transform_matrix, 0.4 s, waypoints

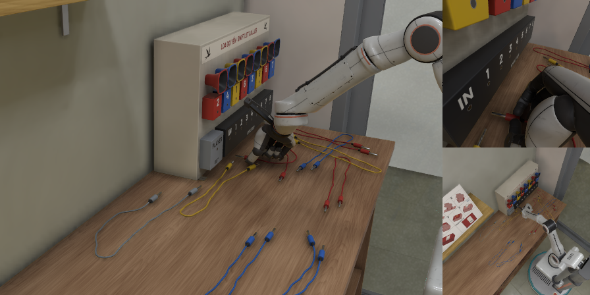R 749 -238 4, 47 4 -88, 9 -100 0, 0, tips 25 51 154, 27 78 156, 9 61 97, -13 57 87, -29 57 78. Base. Camera 173 1243 684, 39 -84 -37, -90 -43 4
matrix: 0.878 0.092 0.470 0.749 0.083 -0.996 0.041 -0.238 0.472 0.003 -0.882 0.004; gripper: 0.000; thumb: 0.025 0.051 0.154; index: 0.027 0.078 0.156; middle: 0.009 0.061 0.097; ring: -0.013 0.057 0.087; little: -0.029 0.057 0.078
base: 0.000 0.000 0.000

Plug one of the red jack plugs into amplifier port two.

matrix: 0.891 0.053 0.450 0.723 0.045 -0.999 0.029 -0.278 0.451 -0.006 -0.892 0.064; thumb: 0.026 0.060 0.150; index: 0.028 0.070 0.152; middle: 0.009 0.061 0.092; ring: -0.014 0.058 0.082; little: -0.030 0.058 0.073
